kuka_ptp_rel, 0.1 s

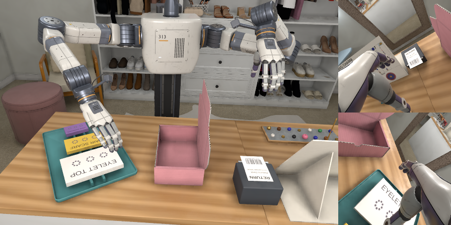R joints 110 55 -122 92 109 -37 -12, 611 -264 120, 1 1 -100, 76 65 1, 96, tips 15 -30 112, 21 123 112, 4 124 114, -13 124 110, -29 120 89. L joints 84 53 -52 108 67 -99 45, 560 260 304, 0 0 -100, -100 0 0, 96, tips 15 12 123, 21 -106 124, 4 -106 125, -13 -107 122, -28 -104 102. Torso joints 655. Base. Camera 1300 -114 629, -86 8 -51, 8 100 2

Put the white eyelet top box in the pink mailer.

R: PTP_REL {A1 -1.15, A2 0.56, A3 -0.18, A4 -0.56, A5 -3.89, A6 1.29, A7 5.06}
L: PTP_REL {A1 -0.04, A2 0.07, A3 0.03, A4 0.03, A5 0.02, A6 0.04, A7 -0.02}
